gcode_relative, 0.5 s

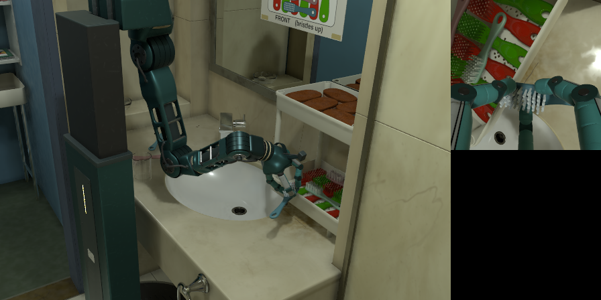R 316 -383 130, 44 -25 -86, -88 8 -47, 32, tips 0 -23 150, 18 11 150, -25 14 153. Base. Camera -636 -1215 855, 57 69 -43, 78 -63 3

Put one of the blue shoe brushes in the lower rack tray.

G91 G1 X44.6 Y6.0 Z13.9 A-7.4 B-2.1 C20.2 S17.1
M100 (thumb) 0.0 -3.2 0.8
M100 (index) 3.3 2.3 1.9
M100 (middle) -3.5 2.3 2.3
